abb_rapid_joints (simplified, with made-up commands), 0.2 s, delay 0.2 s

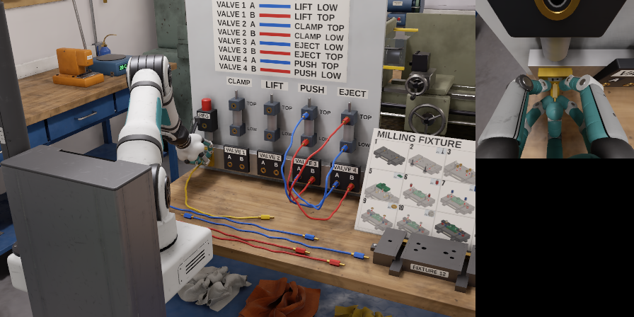R joints -30 56 77 106 -21 59, 794 318 69, 71 0 -70, -56 -59 -58, 23, tips 0 -23 146, 24 -7 145, 3 13 145, 12 -17 93, -14 3 145. Torso joints 716. Base. Camera -719 -664 799, 81 45 -38, 47 -88 -3
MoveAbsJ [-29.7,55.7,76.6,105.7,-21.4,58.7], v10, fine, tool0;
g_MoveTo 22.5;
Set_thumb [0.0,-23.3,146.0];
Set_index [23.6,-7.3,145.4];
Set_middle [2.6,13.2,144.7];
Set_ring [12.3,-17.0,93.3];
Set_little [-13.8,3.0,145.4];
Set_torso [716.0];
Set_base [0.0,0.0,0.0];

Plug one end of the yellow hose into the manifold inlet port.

MoveAbsJ [-29.2,56.1,75.9,105.0,-21.0,59.0], v20, fine, tool0;
g_MoveTo 7.4;
Set_thumb [0.0,-24.3,146.3];
Set_index [20.4,-7.4,147.7];
Set_middle [-2.6,1.9,138.1];
Set_ring [12.0,-16.7,94.0];
Set_little [-0.9,2.3,139.1];
Set_base [0.1,0.1,0.0];
